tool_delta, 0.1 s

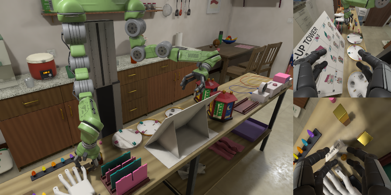R -275 669 620, -24 96 14, 96 26 -7, 42, tips 18 -39 146, 18 19 147, -18 19 147, -18 -19 146. L 247 446 972, -61 57 -55, -67 0 74, 80, tips 19 48 147, 18 -48 146, -18 -48 147, -18 48 147. Base. Camera 709, 0 46 89, 100 0 0

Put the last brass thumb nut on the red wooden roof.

R501500501500501499501t500500500i500500499m500500500r500500500 L500500500500500500501t500500500i500499500m500500500r500500500 B500500500
